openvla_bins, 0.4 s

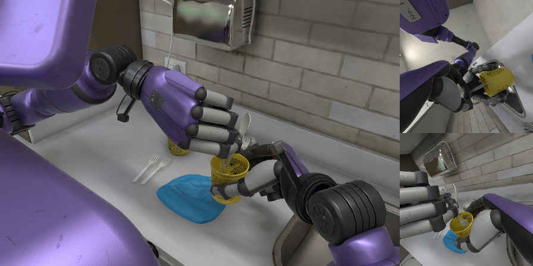R 74 108 808, -73 25 64, 50 -45 74, 80, tips 27 28 218, 41 133 219, 11 134 219, -17 75 98, -39 73 88. L 91 8 747, 92 22 33, -17 -52 83, 0, tips 30 -71 195, 32 -96 197, 11 -77 118, -18 -72 105, -38 -71 95. Camera 1537, 2 -85 -53

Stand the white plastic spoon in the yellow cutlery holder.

128 128 128 128 128 128 99 128 128 128 128 128 128 128 128 128 128 128 128 128 128 128 118 158 150 128 128 128 0 128 128 128 128 128 128 128 128 128 128 128 128 128 128 128
